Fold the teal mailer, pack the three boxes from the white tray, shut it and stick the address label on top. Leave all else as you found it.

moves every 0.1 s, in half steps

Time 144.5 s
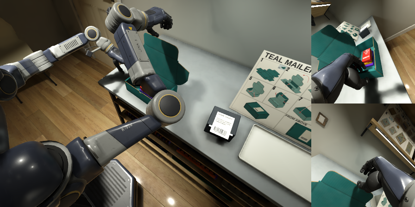C553 R502588413533587538557450565028t515526624i521568625m504569625r487569621l472571609e504591313 L457646412516598493408517536026t515474624i521433625m504433625r488432621l472430609e355620404

hold
R500530496t501503500i500499500m500499500r500498500l500498500 L498510496
R502560496t501511498i500495499m500497499r500494500l500494500 L498522496
R502568496504500496500t500505500i500495500m500495500r500495500 L500526496
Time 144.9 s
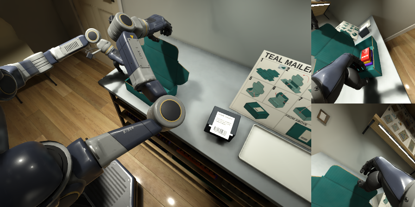C553 R503596412533586538557450565019t515531624i521565625m504567625r487566622l472567609e505595312 L457649411516598493408518536026t515474624i521433625m504433625r488432621l472430609e355622404

R502554496509500493500t500503500i500496500r500495500l501495500 L500524496502498500500e497508492
R498532496513500489500t500501501i500497501m500496501r500495500l501495500 L498516496e496502496
R496512496517500485500t500503500i500496500m500495500r500495500l500495500
R497506494522500480500t500504500i500495500m500495500r500495500l500497500 Lm500498501
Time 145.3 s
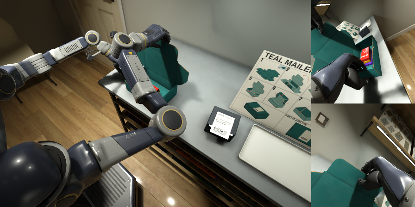C553 R503602412541578547551437559013t515533624i521560626m504561625r487560622l472562609e506603308 L457650411518598494408519535026t515474624i521433625m504434624r488432621l472430609e354623403

R495506492526500476500t500499500i500494500m500494500r500495500l500501500e506530478 Lm500498502
R489510483533500473500i500495500m500495500r500495500e504536474
R484512477537500469500t500499500i500496500m500495500r500495500e503546470 Li500500501
R482518476537500467500i500499499m500494500r500500499e496550476 Lm500497502
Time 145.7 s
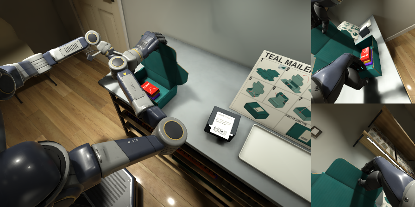C553 R500602409556553564534415540010t515532624i521558627m504555626r487556622l472564610e507611302 L457650411518598494408519535026t515474624i521433625m504434625r488432621l472430609e354623403

R484524478537502467500t500504499i499494498m500499499r500498499e494546479
R486528481537502469500t502519493i499485494m500496497r501496498l500498499e489542485 Lm500497502
R487532483535500471500t504532486i498477491m500493495r501494498l501496499e489536489
R491536487530500475500t505538480i498473487m501490494r501492497e488530495 Lm500497502
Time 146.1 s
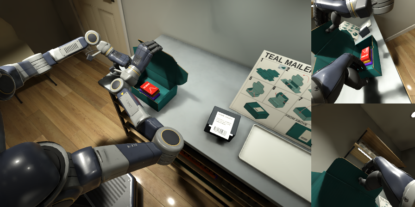C553 R496606405564521574513402516001t516537623i525553625m504552624r487555621l473564609e506620298 L457650411518598494408519535026t515474624i521433626m504434625r488432621l472430609e354623403

R493536491526500478500t504535482i496477490e486524501 Lm500496502
R493532491520500482500t504535481i494482491m501491495l500499500e488518505
R493532491513500487500t505533482m500490495r501494497l500499500 Lm500495502
R497532494509502493500i498480490m500488494
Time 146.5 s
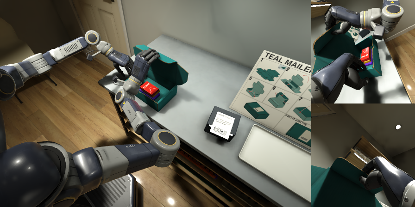C553 R494611403565503576501400502000t515540622i522552625m504553624r487554621l473561609e504624298 L457650411518598494408519535026t515474624i521433626m504434625r488432621l472430609e354623403

R500534498i497479490 Li500500499m500495502
R504534500502500500500
R506532503
R506524505 Lm500495502
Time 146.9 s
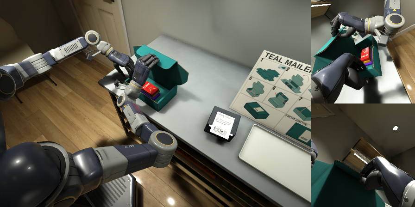C553 R494617403565500576500400500000t515539623i522551625m504552623r488552620l473561609e502627299 L457650411518598494408519535026t515474624i521432625m504434625r488432621l472430609e354623403

R506514503496502504500t504526488i498485493m501492496r501498499
R504498500487502511500t501510497i499495498m500497499r500499500 Lm500494503
R504482500478502520500t500500499i501501500m500501500r500501500l500501500 L500508498498498504500i500501501
R506468501469502527500t500499499i503502500m500502500r499503500l500503500e517482489 L500482498488484503500
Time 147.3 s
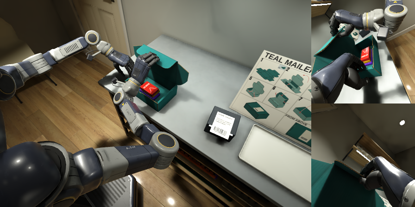C553 R495615403565515575510401511000t515537623i521553625m504553624r488553620l473561609e503626297 L457650411517598493407519532027t515474624i521432625m504433625r488432621l472430609e354623403

R506460501465502529500t500498499i501503500m500504500r500504500l500504500e516474495 L498452500478470502500
R506456503465500529500t500497500i501504500m500504500r500505500l500505500e514470505 L497430506474462500500m500499501
R504456500467500529500t500490501i500514500m500511501r500510501l500510500e511468513 L493428511474460500500m500503498
R495456493469500527500i499515500m500511501r500511501l500507500e506468519 L490430521474460498500m500504498
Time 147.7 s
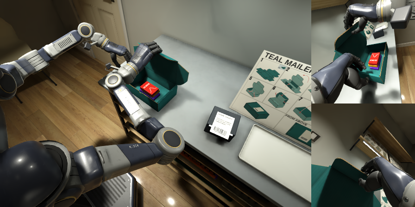C553 R496607403558547566531412535015t515531623i522562625m504561624r487561621l473570609e506620298 L456636413522595479403522501027t515474624i521433626m504430626r488432621l472430609e351619404

R489456483471498528500t500493501i499509500l500502500e507466517 L489434529474460498500m500503498
R492456457479492538500r500504501e515474493 L489436533472460500500
R504458434488486547500 L491436533472460500500
R543478423489484551500r500501500 L491436533474460500500
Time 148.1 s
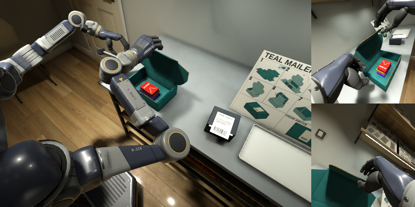C553 R494600395540568562549428549026t515527624i521568625m504567625r487567622l473570609e509615296 L455623420530590469407521471027t515474624i521433626m504432625r488432621l472430609e348614405

R583500423489484551500e527520394 L491436531474460500500
R601510425491484553500e520520383 L493440534474460498500
R603512427491484553500e509518396 L497448534474460498500
R600514433491484553500e503510416 L507462537472460500500
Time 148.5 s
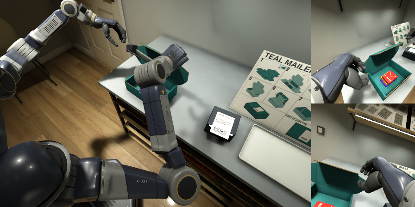C553 R515602377498582558567459562026t515527624i521568625m504567625r487568621l473570609e513619273 L454609428543582461423511437027t515474624i521433626m504432625r488432621l472430609e346607407

R597516444491484553500 L521478538472460500500
R592522482491482553500 L539496540474460498500e529476513
R582532525491482551500 L549512538474462498500e533482511
R555542557492486545500 L550526524480472498500
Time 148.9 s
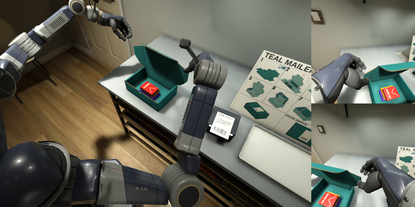C553 R533607377459577549568490572026t515527624i521568625m504567625r487568621l473570609e514617270 L463609437555573459444496417027t515474624i521433626m504432625r488432621l472430609e351601409

R530544567493490536500 L543530510488480499500
R510528543496494518500 L524520500494490499500
R499508514
hold
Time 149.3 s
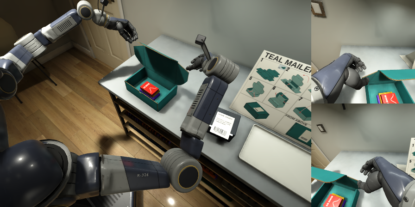C553 R536612384448572546566500575026t515527624i521568625m504567625r487568621l473570609e514615279 L468612438557571460449493414027t515474624i521433626m504432625r488432621l472430609e355602410

R496500496500502500500
R498502498
hold
R494504501 L502504496500498500500
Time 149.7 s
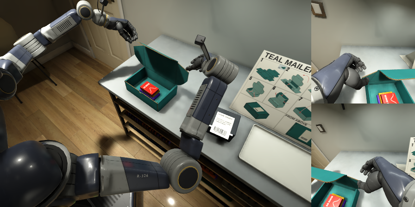C553 R535613384448572546567500575026t515527624i521568625m504567625r487568621l473570609e514615279 L468612438557571460449493414027t515474624i521433626m504432625r488432621l472430609e355602410

R475524508502502496500 L516524481502496498500
R456544518507506495500t500503500i500497500m500497500r500496500l500496500 L531546469505494494500t500497500i500506499m500504500r500503500l500504500
R460546523t500504500i500496500m500496500 L537546471t500496500m500505500r500504500l500505500
R472534520r500496500l500495500 L530534481i500506500m500505500l500505500
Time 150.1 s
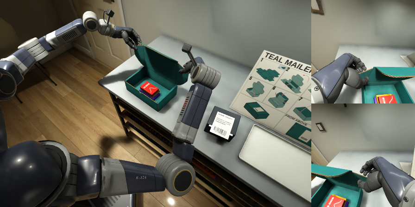C553 R528621388451572549568497573020t515529624i521565625m504564625r487564621l473566609e511622278 L475621433560571463451496413019t515471624i521438625m504436625r488435621l472434609e357607409

R485518511t500503500i500496500m500496500r500496500l500496500 L517518491t500497500i500504500m500505500r500504500l500505500
Rt500503500i500496500m500496500r500496500l500496500 Lt500497500i500504500m500505500r500504500l500505500e504496502
Ri500496500m500496500r500496500l500496500e504494498 Lt500497500i500505500m500505500r500504500l500505500
Rt500503500i500496500m500496500r500496500l500496500 Lt500497500i500505500m500505500r500504500l500505500
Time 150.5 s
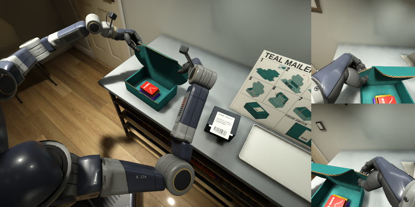C553 R527622390451572549568497573012t515533624i521560625m504559625r487560621l473561609e511624279 L476622432560571463452496413011t515468624i521443626m504442625r488440621l472440609e358607409

Rt500503500i500496500m500496500r500496500l500496500 Lt500497500i500505500m500505500r500504500l500505500
R498500498500502500500t500503500i500496500m500496500r500495500l500496500 L498500496500498500500t500496500i500501500m500505500r500504500l501505500
R494500495498516504500t500503500i500496500m500496500r500495500l500496500 L497500492496486502500m500505500r500504500l501505500
R491500489493532509500t500503500i500496500m500496500r500495500l500496500 L493500487490472501500t500496501m500500499r500504500
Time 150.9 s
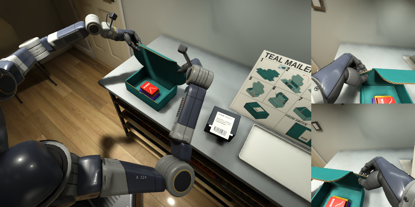C553 R527623389454571552574499567004t515536624i521555625m504554625r487554622l472556609e511624278 L476623432562570466458493409003t515464624i521445626m504447626r488445621l473446609e358607409

R487498487493540513500t500501500i500495500m500496500r500498500l500496500 L493498485486466501500t500496501m500499500r500504500l500502500
R485500489495540516500i500498500m500501500r500499500l500496500 L495500484486466501500t500497499i500503499m500502499r500507500
R483500492497540516500t501508497i499498498m500500499r501498499l500499500 L497500484486468499500t501490496i500507498m500505499r500501499
R482502494498540518500t502516494i499495497m500498498r501497499l501499500 L499502484486468497500t502483492i499510496m500507497r500503499e512494503
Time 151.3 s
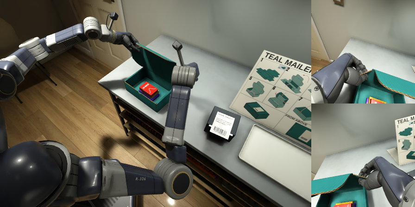C553 R525623387464569563591511541001t514536624i521551624m504553624r487554622l472555610e510626277 L475623429570567476482484403000t515463624i521448625m504447625r487446622l473447609e358607409

R480502496500540518500t503521492i499493496m500496498l501498499 L499502484484466497500t502481492i499509496r501504498l500501500e520500502
R480502498500540518500i500494498 L502502482484466497500i499508497m501507497r501503499e526508500
R480502500502540518500t503517494r500496498 L504502480485468493500r501503499e524508500
R480502500504538518500l500499500 L504502480487468491500l500501500
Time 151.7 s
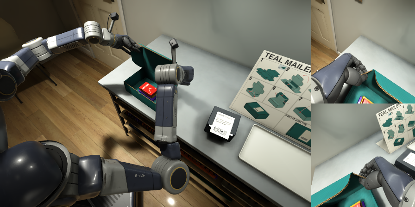C553 R522623387476564573597522512000t514538623i521551624m504553624r487554622l473553609e508628280 L475623428578562489506474404000t515462624i521449625m504447625r488447621l473448609e362607409

R478502502506538519500e490506525 L506502478487468491500r500502499
R478502504508538519500i499494497r501497499e489504529 L508502479485468491500
R477504506510538519500r501498499e485508533 L510502479485468489500
R477504508513538517500 L512502477485468485500
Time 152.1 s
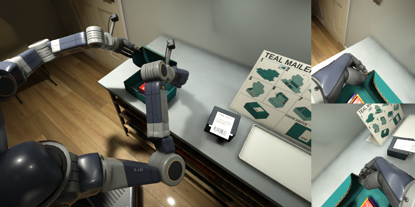C553 R520623387492557582593534485001t514537624i521551624m504555625r488554621l472553609e506630285 L475623426582556505529465411001t515463624i521449625m504446626r488446621l472448609e367609409

R477504510515538515500 L514504477487470483500
R477504510517534514500m501493497r500497499l500499500 L514504477489472483500
R472510500518518506500 L503510470498484482500e513538485
R465516487520504498500 L491516463506498480500t504480493i500506498m500511496r500504498l500501500e486564477
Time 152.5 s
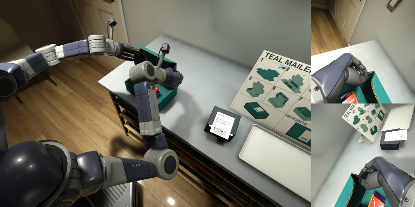C553 R517624386509548588587540470003t513536624i521551624m504557625r487557622l472552609e501633289 L475624423586548520541461418002t513464624i521450624m505444626r487443622l472448610e373613407

R460522478523496492500 L484524456510504477500e469584465
R460530476525494488500 L480530456512506475500e460594454
R460536476523492488500e450564433 L480536456514508477500t506479493i499505498r501505498l501503499e455596442
R462540477521490488500e440560428 L481542460516510479500e450594429
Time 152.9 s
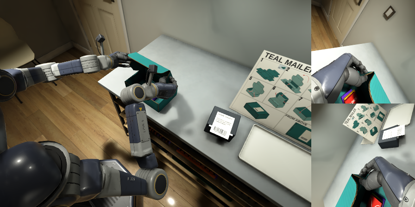C553 R512628380513531594591533477003t512536624i521551623m505557626r487558623l472553609e493646277 L469628417592530524534467412003t512465624i521450625m504443628r487442622l472447610e364631399

R464544479519488486500t506518493i500495498m500490496r501493497e426560427 L483546462516510481500e447590419
R466548481518488483500e412556430 L483550466517510485500t507479492i500504498m500514493e448584409
R471550483516490483500e401548435 L486550473517510487500e448572401
R475550488513490485500t508519494e394538447 L490550477517510489500t508478493r500504499l499500500e455560400
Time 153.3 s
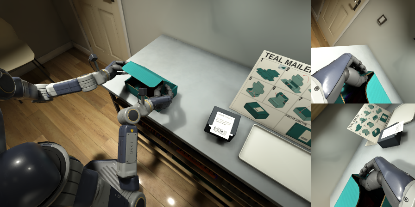C553 R507636374512516598596521484003t512536623i522551623m505557626r488557622l472552609e474658262 L465636411596516524527479406005t513466624i521450624m503443628r488445621l473450609e353649379

R479546490511492487500e401528461 L492546481513508489500r500502499l500501500e464544410
R482536496509494493500t505515496i499496499m500492497r500496498e420518477 L497538486507508491500t506483495i499503499m502511495e476530430
R486522505506494499500t501505499i500498500m500497499r500499500e457508490 L503524490502506496500t501494498i500502499m501504498r500500499l501500500
R489512507t499500500i500500499m500501500r500501500l500501500e490502495 L505514492498506500500t499500500i500500499m500499500r500499500l500499500
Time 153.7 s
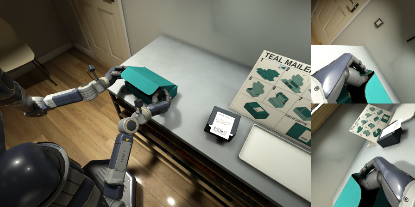C553 R505641372512508599598516487006t513534624i522552624m505558626r487557622l474552609e457662256 L463640409597508524525485404007t514467625i521448625m504442628r488444621l473450609e348656364

Rt499498499i500501499m500502499r500503500l498502500 Lt498502500i500499500m499498500r500498500l500497500
Rt500497499i500502499m500503499r500504500l498504500 Lt499503500i500498500m499497500r500496500l499496500
Rt500496499i500503500m500504500r500505500 Lt499504500i500497500m500496500r500495500l499497500
Rt501494500i500510501m500507500r500508500l497518501 Lt501507499i500488500m500489499r500491500l498484500
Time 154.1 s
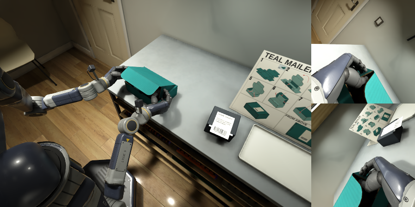C553 R505641373510509599598517488014t512531623i522557624m505562626r487562622l475555609e457662256 L464641409597509522523484404015t513471625i522444625m503438628r488440621l475447609e348656364

Rt502496501i500512501m499506500l497517500 Lt502503500i500486500m501489498l498483500
Ri499512501l497516500 Li499487500m501496498l498484500
Rt502499501i499505501m499501500l498509499 Lt501499500i499496500m501502499l499490499
Ri499500500r500500499l499501500 Li500501501l499498500
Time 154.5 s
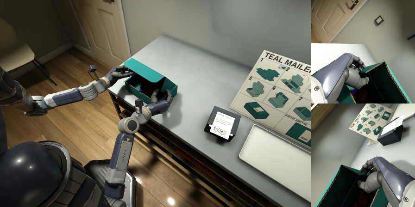C553 R504642374510509599598517489026t514527624i521569625m504568626r487567622l473574609e457662256 L464642409597509521523483404027t515473625i521431625m504432626r488434621l473428608e348656364

Ri500497500l500496500 Ll499502501
Rm499498499 Li500502500
Ri500499500
hold
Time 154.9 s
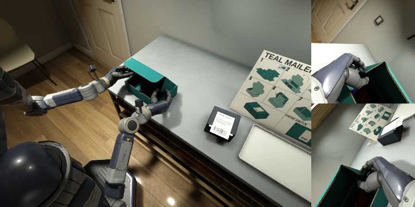C553 R504642374510509599598517489025t515527625i521566625m504568625r487567621l473569609e458662256 L464642409597509521523483404025t515473624i521434625m504433626r488434621l472431609e348656364

R496498496t500496499i500504500m500502499r500504500l500504500 L495498493t500504500i500496500m500496500r500495500l500496500
R484486478494498497500t500487500i500513501m500512500r500513500l500512500 L472484471503500508500t500512500i500487500m500488500r500488500l500488500e486504477
R472474457489496493500i500512500m500514499 L450468455504500518500t500512500r500488500e473496486
R473468445483494488500m500510500l500508500 L448462479505504535500l500492499e475478532
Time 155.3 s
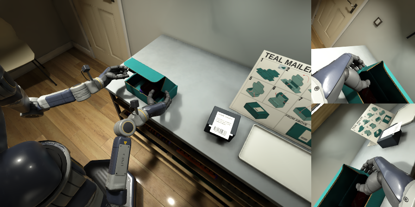C553 R500638368508515599599513490047t515516625i521578626m503579625r487579621l473580609e462660251 L457638403596518521524487404047t515484624i521422625m504422626r487422621l472420610e344656362

R483466444479490484500m501502500 L456468516506510551500e489460577
R499464448476488480500 L464472541505514559500l500499500e499440604
R511462449472486473500 L470472550505516561500e504420617
R515460449472484471500 L476472550505516559500e510406613
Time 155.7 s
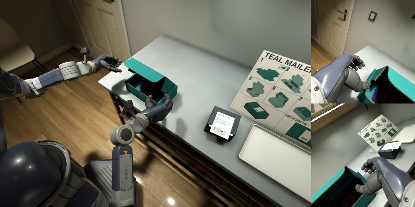C553 R501631356503532595600495499050t515514625i521579625m504579625r487580621l473582609e477651239 L449633412581557514516500401050t515486624i521421625m504421626r487421621l472418609e343643382

R512458453472484471500 L484474547505516557500e517400600
R507456464472484471500 L494480542506526551500
R504454480473484469500 L503488538504538545500
R500454500473486469500 L509494537503546538500
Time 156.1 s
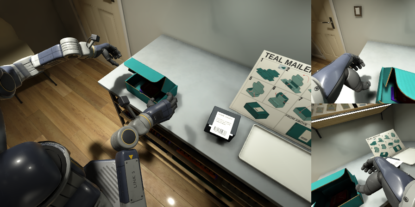C553 R502624350501549587596476512050t515514625i521579625m504579625r487580621l473582609e493634231 L448631420559580503497506400050t515486624i521421625m504421626r487421621l472418609e344623399

R494452518472486471500e587422542 L515496535503550534500
R491450533472484471500e589412564 L521498534503552532500
R488450543475484470500e580408575 L525500530503550532500
R486452547475486470500e567406584 L528502527503550534500
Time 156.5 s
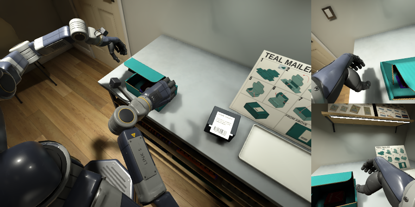C553 R501613357506567574585458532050t515514625i521579625m504579625r487580621l473582609e511616243 L452631428531594485454501411050t515486624i521421625m504421626r487421621l472418609e347609406

R484454547472486471500 L530504523503552532500
R482458549472486471500 L534508521506554521500
R477466552474488472500 L539512517509556509500
R468476563480492474500e511428601 L541518512512558501500
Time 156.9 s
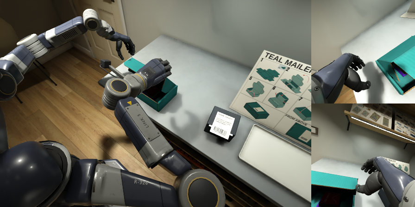C553 R497605368515579560571450549050t515514625i521579625m504579625r487580621l473582609e520596263 L460633433510598482422496437050t515486624i521421625m504421626r487421621l472418609e358603410

R461484573484496478500e500442614 L544522506512558497500
R457494577486498479500e485454619 L546524504512558495500
R455504576488498481500e474468614 L548526502511560493500
R453506576488498481500e464472609 L548524500511560493500
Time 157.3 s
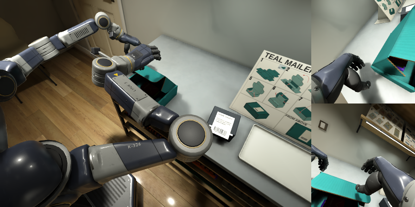C553 R488605385526582551562445556050t515514625i521579625m504579625r487580621l473582609e517585288 L470639434506599486403503478050t515486624i521421625m504421626r487421621l472418609e369606410

R453506576488498481500e457476603 L546524498513560493500
R453506574488498479500e452478594 L546524498512560495500
R458506569488498481500e448488584 L544522500512556495500
R474502542493500489500e468496549 L528512498508536497500
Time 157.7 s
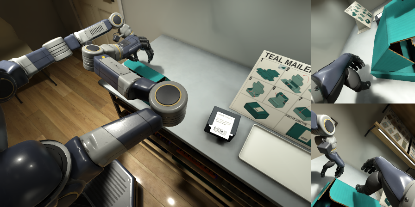C553 R479606401537582543554443562050t515514625i521579625m504579625r487580621l473582609e506580309 L480644435505599491402507520050t515486624i521421625m504421626r487421621l472418609e386606407

Re489498515
hold
R499498494
hold
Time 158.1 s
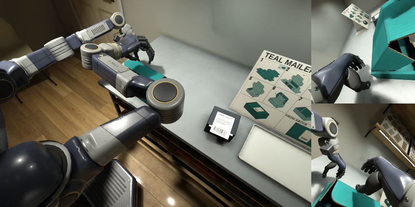C553 R479606401538582543554443562050t515514625i521579625m504579625r487580621l473582609e505580311 L480644434505600492403507522050t515486624i521421625m504421626r487421621l472418609e388605407

hold
R497510494 L509520489
R491520487 L516540477
R487524483 L514544473
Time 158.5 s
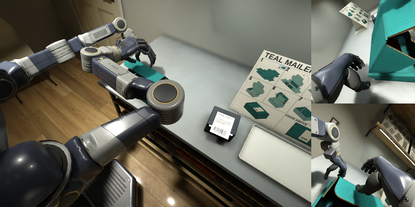C553 R478609401537582543554443562050t515514625i521579625m504579625r487580621l473582609e505581311 L482649433505600492403507522050t515486624i521421625m504421626r487421621l472418609e389608406

R487524483 L506538476
R487530485 L500530482
R489536487e500514502 L495520486500500498500
R493540489 L495510492
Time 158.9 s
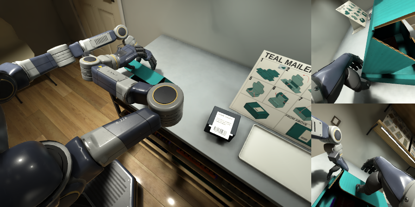C553 R475616397538582544554442562049t515515625i521579625m504579625r487580621l473582609e505584312 L483656429506600492403507522050t515486624i521421625m504421626r487421621l472418609e388613405

R497544494500500498500
R498550496504500496500
R497554494507500493500e495530506 Le504496498
R498556496507500495500t500498499e495526506
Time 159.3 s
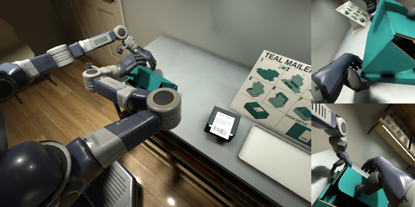C553 R475626397540580546552440560049t515515625i521579625m504579625r487580621l473582609e504590313 L482656429506600492403508522050t515486624i521421625m504421626r487421621l472418609e387613405

R504554502502500498500
R509546507493500505500t501499500
R511532511487500513500
R511526509483500515500
